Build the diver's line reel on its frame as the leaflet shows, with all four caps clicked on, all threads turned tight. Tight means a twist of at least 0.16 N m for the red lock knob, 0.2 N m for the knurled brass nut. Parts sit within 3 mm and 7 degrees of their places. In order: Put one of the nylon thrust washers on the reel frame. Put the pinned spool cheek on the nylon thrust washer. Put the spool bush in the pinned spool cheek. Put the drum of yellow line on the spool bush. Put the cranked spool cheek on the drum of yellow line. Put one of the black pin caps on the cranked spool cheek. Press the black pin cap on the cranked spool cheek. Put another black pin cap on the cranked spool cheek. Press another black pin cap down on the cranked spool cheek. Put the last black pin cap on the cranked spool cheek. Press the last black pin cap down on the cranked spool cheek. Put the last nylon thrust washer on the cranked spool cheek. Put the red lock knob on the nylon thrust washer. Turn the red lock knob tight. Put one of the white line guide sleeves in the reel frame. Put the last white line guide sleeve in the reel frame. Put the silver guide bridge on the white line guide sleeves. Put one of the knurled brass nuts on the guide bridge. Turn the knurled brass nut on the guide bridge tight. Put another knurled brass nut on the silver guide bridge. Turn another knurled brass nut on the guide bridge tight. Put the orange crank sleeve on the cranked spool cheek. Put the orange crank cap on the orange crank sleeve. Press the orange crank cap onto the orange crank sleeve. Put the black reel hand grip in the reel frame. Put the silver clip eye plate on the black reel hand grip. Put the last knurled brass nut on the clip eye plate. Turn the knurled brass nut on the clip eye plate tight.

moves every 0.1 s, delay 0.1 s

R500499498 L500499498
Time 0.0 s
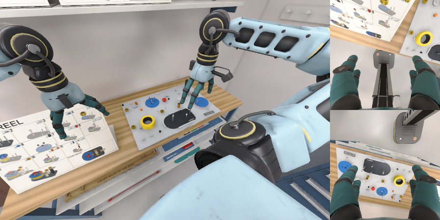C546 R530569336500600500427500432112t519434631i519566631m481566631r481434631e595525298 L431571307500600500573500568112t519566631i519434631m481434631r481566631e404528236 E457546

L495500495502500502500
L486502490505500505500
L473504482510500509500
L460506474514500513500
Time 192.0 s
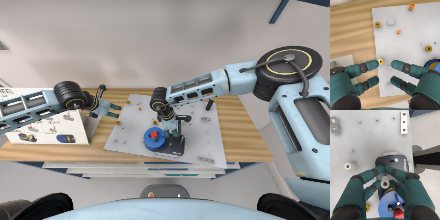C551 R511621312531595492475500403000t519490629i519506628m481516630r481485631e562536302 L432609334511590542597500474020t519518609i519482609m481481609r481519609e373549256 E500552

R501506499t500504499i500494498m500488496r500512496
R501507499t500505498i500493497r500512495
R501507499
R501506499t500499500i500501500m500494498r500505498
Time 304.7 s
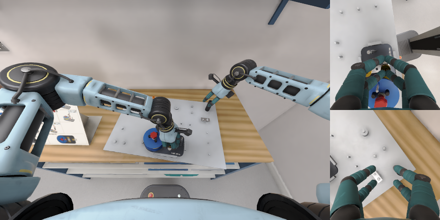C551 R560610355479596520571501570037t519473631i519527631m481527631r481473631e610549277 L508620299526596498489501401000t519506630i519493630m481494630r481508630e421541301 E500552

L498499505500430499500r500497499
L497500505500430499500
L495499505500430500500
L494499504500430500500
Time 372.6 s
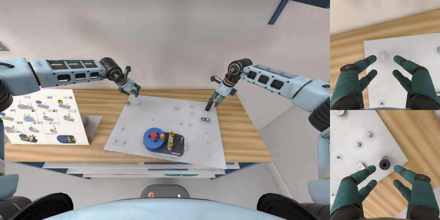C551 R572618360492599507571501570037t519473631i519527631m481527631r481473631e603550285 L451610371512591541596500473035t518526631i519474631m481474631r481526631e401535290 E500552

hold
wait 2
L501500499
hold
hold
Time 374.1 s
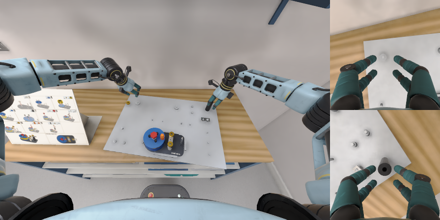C551 R572625361493600507571500570037t519473631i519527631m481527631r481473631e602553286 L451610371511591541596500473035t518526631i519474631m481474631r481526631e401535290 E500552

hold
Rt500505500i500495500m500495500r500506500
Rt500511500i500489500m500489500r500512500
Rt500508500i500491500m500491500r500508500
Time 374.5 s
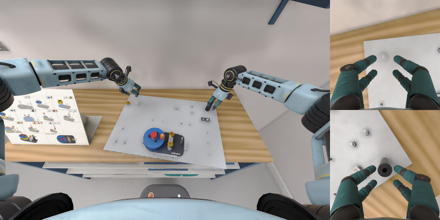C551 R572626361493600507571500570036t519474631i519526631m481526631r481474631e602553286 L451610371511591541596500473035t518526631i519474631m481474631r481526631e401535290 E500552

Rt500504499i500493498m500493498r500507498
Rt500508497i500486495m500488496r500512495
Rt500513494i500479491m500482492r500519491
R500498499t500514495i500479492m500483493
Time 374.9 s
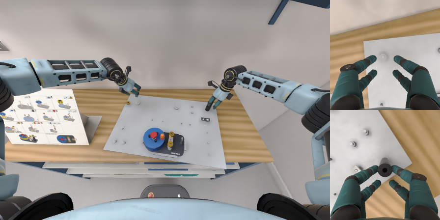C551 R572626361493600507571500570023t519480631i519520631m481515629r481485630e602553286 L451610371511591541596500473035t518526631i519474631m481474631r481526631e401535290 E500552

R500493499t500515495i500477491m500488495r500512495
R500486499r500508497
R499478499
R499473499
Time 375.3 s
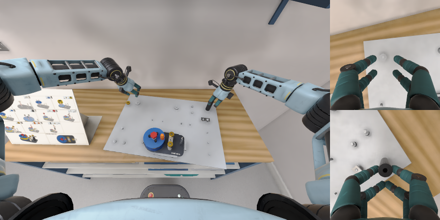C551 R572623361493600507571500570021t519482630i519519631m481506626r481494626e602552286 L451610371511591541596500473035t518526631i519474631m481474631r481526631e401535290 E500552

R499473499
R500476499
R500484498
hold
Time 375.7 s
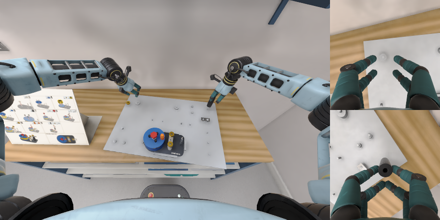C551 R572614361493599507571500570021t519482630i519519631m481506627r481494626e603549285 L451610371511591541596500473035t518526631i519474631m481474631r481526631e401535290 E500552

hold
hold
R492497490500498500500
R484494479500496500500
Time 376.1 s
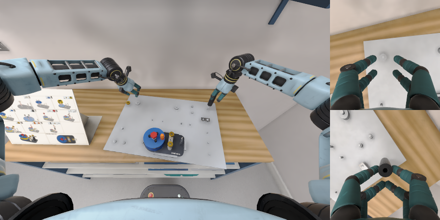C551 R571613360493600507571500571021t519482630i519519631m481506627r481494626e603548285 L451610371511591541596500473035t518526631i519474631m481474631r481526631e401535290 E500552

R472489464501492500500
R463486453501490500500
R455483445500488500500
R451482441500487500500e509492489
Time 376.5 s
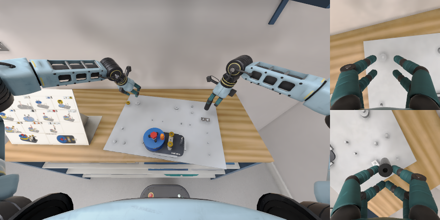C551 R559609346493599508563499578021t519482630i519519631m481506627r481494626e608547279 L451610371511591541596500473035t518526631i519474631m481474631r481526631e401535291 E500552

R449481439500487501500e505491493
R449482438499487501500e500489498
R450482438499487501500
R450482439499486500500
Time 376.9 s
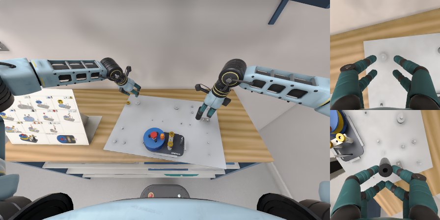C551 R544603327492599508551498586021t519482630i519519631m481506627r481494626e610544277 L451610371511591541596500473035t518526631i519474631m481474631r481526631e401535291 E500552

R452484441499487500500
R456488445499488500500
R465496457499491501500
R476503470499493501500
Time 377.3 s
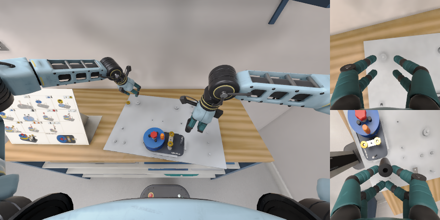C551 R527598307491599507538497593021t519482630i519519631m481506627r481494626e606540281 L451609371511591541596500473035t518526631i519474631m481474631r481526631e401535291 E500552

R487505483
hold
hold
R500499499500500501500
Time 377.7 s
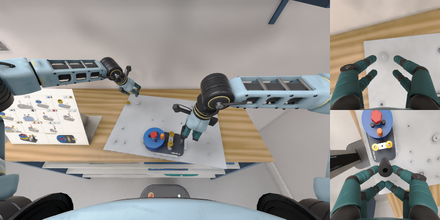C551 R523599302491599505533498594021t519482630i519519631m481506627r481494626e603540284 L451610371511591541596500473035t518526631i519474631m481474631r481526631e401535291 E500552

hold
hold
R500501499
R500502500501500500500
R500504500
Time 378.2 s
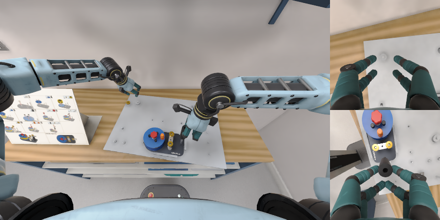C551 R523599302490599505533498594021t519482630i519519631m481506627r481494626e603540284 L451609371511591541596500473035t518526631i519474631m481474631r481526631e401535291 E500552

R500505499
R500506499
R500506499
R500506499
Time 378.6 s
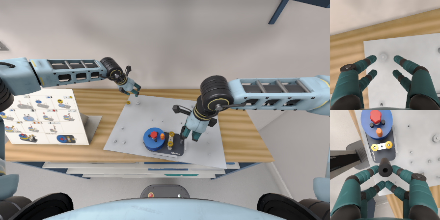C551 R523601302490599506533498594021t519482630i519519631m481506627r481494626e603541284 L451609371511591541596500473035t518526631i519474631m481474631r481526631e401535291 E500552

R500506499
R500506499
R500506499
R500506498
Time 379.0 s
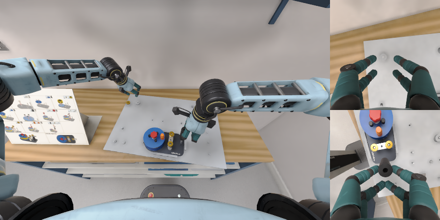C551 R523603302490599506533498594021t519482630i519519631m481506627r481494626e603542285 L451609371511591541596500473035t518526631i519474631m481474631r481526631e401535291 E500552

R500506498
R500506499
R500506499e499499501
R501506499
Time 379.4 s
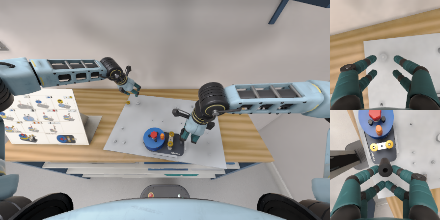C551 R523606302490599506533498594021t519482630i519519631m481506627r481494626e603543285 L451609371511591541596500473035t518526631i519474631m481474631r481526631e401535291 E500552

R501506499
R500506499
R500506499
R500506499t500513496i500476490
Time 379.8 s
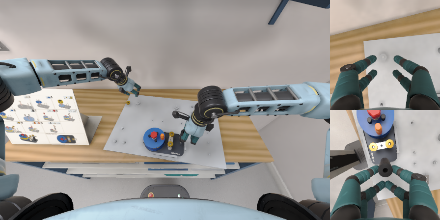C551 R523609302490599506533498594021t519482630i519519631m481506627r481494626e603543285 L451610371511591541596500473035t518526631i519474631m481474631r481526631e401535291 E500552

R500506499
R500506499
R500506499
R500506499
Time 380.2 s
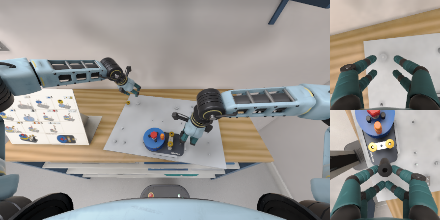C551 R523611302490599506533498594021t519481631i519519631m481506627r481494626e602544285 L451610371511591541596500473035t518526631i519474631m481474631r481526631e401535291 E500552

R500506499
R500506499
R500506499
R500506499
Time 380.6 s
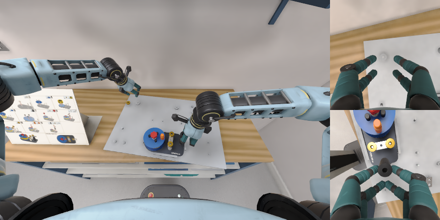C551 R523613302490599506533498594021t519481631i519519631m481506627r481494626e602545286 L451610371511591541596500473035t518526631i519474631m481474631r481526631e401535291 E500552

R500506499
R500506499
R500506499
R500506499
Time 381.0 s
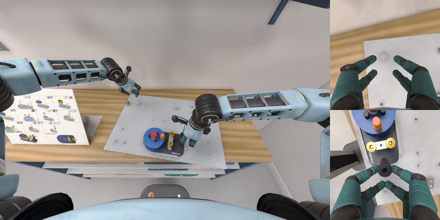C551 R522616302490599506533498594021t519481631i519519631m481506627r481494626e602547286 L451610371511591541596500473035t518526631i519474631m481474631r481526631e401535291 E500552

R500506499
R500506499
R500506499
R500507499
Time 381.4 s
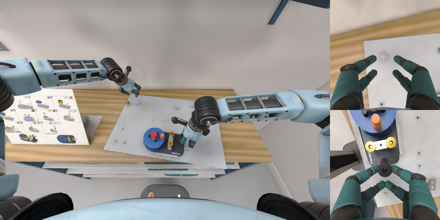C551 R522618302490599506533498594021t519481631i519519631m481506627r481494626e602548286 L451610371511591541596500473035t518526631i519474631m481474631r481526631e401535291 E500552

R500507499
R501506499
R501506499
R500506499
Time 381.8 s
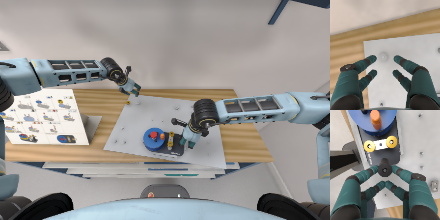C551 R522621302490599506533498594021t519481631i519519631m481506627r481494626e602549287 L451610371511591541596500473035t518526631i519474631m481474631r481526631e401535291 E500552

R500506499
R500506499
R500506499
hold
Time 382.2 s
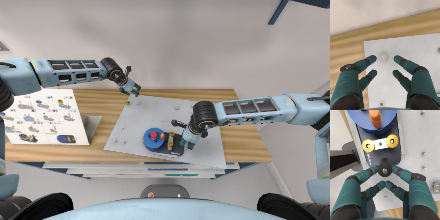C551 R523623302490599506533498594021t519481631i519519631m481506627r481494626e601550287 L451610371511591541596500473035t518526631i519474631m481474631r481526631e401535291 E500552

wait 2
Rt500511496i500483493m500494497r500506497
Rt500504499i500494498m500498499r500502499
Rt500499500i500501500m500501500r500499500
Rt500497500i500503500m500503500r500497500
Rt500495500i500504500m500505500r500495500
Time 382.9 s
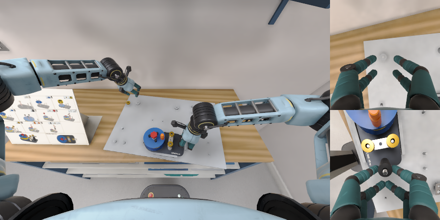C551 R522624302490599506533498594026t519479631i519521631m481508627r481493627e601550287 L451610371511591541596500473035t518526631i519474631m481474631r481526631e401535291 E500552

Rt500493500i500507500m500512503r500487503
Rt500496500i500505500m500514503r500486504
Ri500502500m500512503r500487503
R500498499m500508502r500492502
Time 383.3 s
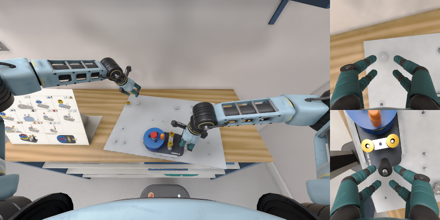C551 R522624302490599506533498594036t519474631i519526631m481519629r481482629e601550287 L451610371511591541596500473035t518526631i519474631m481474631r481526631e401535291 E500552

R500489499r500495501
R501477499m500503501r500497501
R504460502
R509452508500499502500i500499500m500499500r500500501
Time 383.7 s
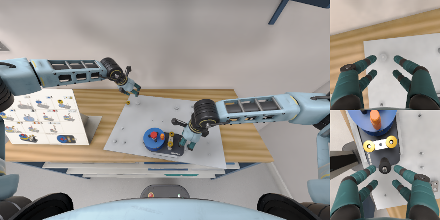C551 R523619302490599506534497594036t519474631i519526631m481524631r481475631e602549286 L451610371511591541596500473035t518526631i519474631m481474631r481526631e401535291 E500552

R521468524501496506500t500504499i500493498m500493498r500507498
R534493540502494509500t500501500i500499500m500499500r500501500e529503469
R543517550503493511500t500506499i500491498m500492498r500509498e528512468
R545529552503493512500t500500501i500501501m500503501r500497501
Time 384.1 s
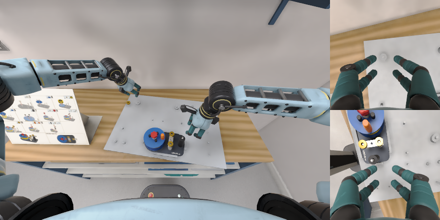C551 R532611315480598507528499596030t519476630i519522630m481521630r481479630e611547276 L451610371511591541596500473035t518526631i519474631m481474631r481526631e401535291 E500552

R544535552503493512500i500502501r500497501
R544536551503494511500
R542534548503494510500t500499500
R538531544503494510500
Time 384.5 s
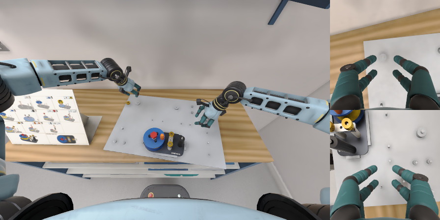C551 R545622331467594507521500598031t519476631i519523631m481523631r481477631e614552272 L451610371511591541596500473035t518526631i519474631m481474631r481526631e401535291 E500552

R529525534502496508500
R521518524502497506500
R511509513
hold
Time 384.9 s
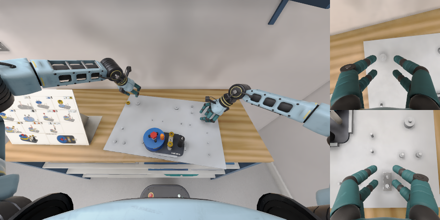C551 R555631342457590506515501599032t519476631i519524631m481524631r481476631e612557273 L451610371511591541596500473035t518526631i519474631m481474631r481526631e401535290 E500552

hold
hold
hold
R500508499500500499500e498507502 Le501505500
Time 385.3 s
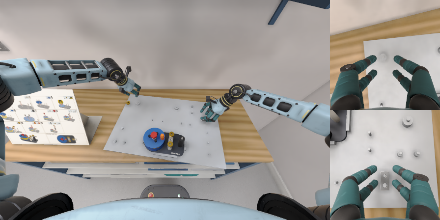C551 R556631344457590507515500599032t519476631i519524631m481524631r481476631e612558274 L451610371511591541596500473035t518526631i519474631m481474631r481526631e401535291 E500552

R500515499
R500518498
R500515499
R499510498
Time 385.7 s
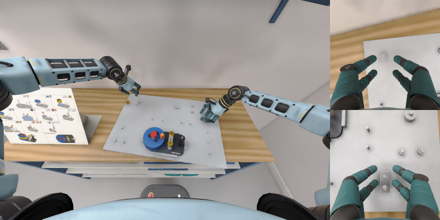C551 R556634343458590506515500599032t519476631i519524631m481524631r481476631e612559274 L451608371511591541596500473035t518526631i519474631m481474631r481526631e401534290 E500552

hold
hold
R500499499t500505500i500495500m500495500r500505500
hold
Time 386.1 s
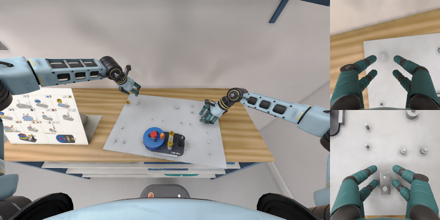C551 R556636343458590507515500599032t519476631i519524631m481524631r481476631e611560275 L451608371511591541596500473035t518526631i519474631m481474631r481526631e401534290 E500552

Rt500505500i500495500m500495500r500505500
Rt500505500i500495500m500495500r500505500
Rt500505500i500495500m500495500r500505500
Rt500505500i500495500m500500499r500501500
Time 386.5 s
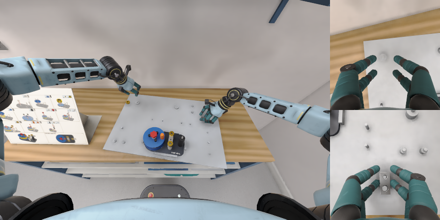C551 R556636343458590507515500599019t519483631i519518631m481519631r481481632e611560275 L451608371511591541596500473035t518526631i519474631m481474631r481526631e401534290 E500552

Rt500505500i500495500m500501500
Rt500505500i500495500r500500499
Rt500505500i500495500
Rt500505500i500495500m500499500
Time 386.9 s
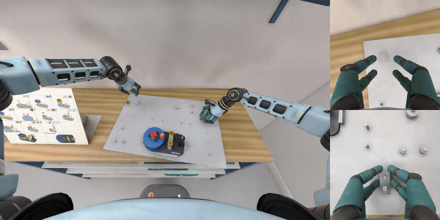C551 R556636343458590507515500599007t519489631i519512631m481520631r481481631e611560275 L451608371511591541596500473035t518526631i519474631m481474631r481526631e401534290 E500552

Rt500505500i500495500
Rt500505500i500495500
Rt500501499i500498499m500497499r500502499
Rt500503498i500494497m500492498r500508498
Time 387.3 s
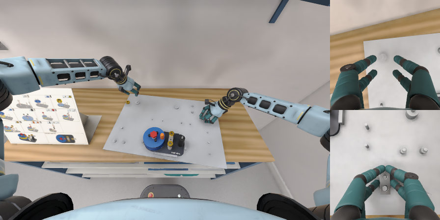C551 R556636343458590507515500599000t519494631i519508632m481519631r481481631e611560275 L451608371511591541596500473035t518526631i519474631m481474631r481526631e401534290 E500552

R500498499t500502498i500495497m500493498r500506498
R500493499t500502499i500496498m500495499r500505499
R500486499
R499480499
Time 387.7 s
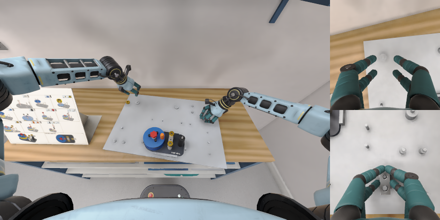C551 R556635343458590507515500599000t519494630i519507630m481518631r481481631e612559275 L451608371511591541596500473035t518526631i519474631m481474631r481526631e401534290 E500552

R499479499m500495498
R499485499
hold
R500497499
